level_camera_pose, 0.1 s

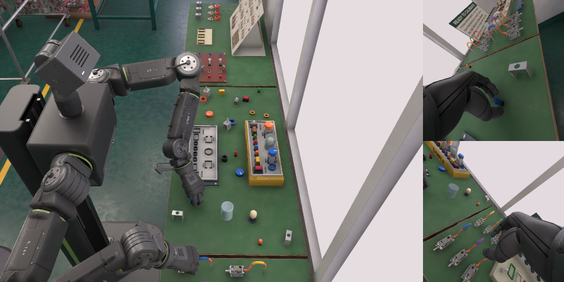R -61 900 389, 0 100 0, 97 0 25, 16, tips 12 19 104, 12 59 105, 6 37 62, -8 33 56, -18 33 50. L -62 1065 701, 0 100 0, -64 0 77, 25, tips 12 -21 104, 20 -59 105, 5 -59 105, -8 -34 55, -18 -32 50. Base. Camera 1090, 0 74 68, 100 -1 0
R485725347500600500597500525016t500500500i500500500m500500500r500500500l500500500 L484766425500600500436500577025t500500500i500500500m500500500r500500500l500500500 B500500500

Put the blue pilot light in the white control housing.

L484766425500600500436500577024t500498500i500502500m500502500r500500499l500500499
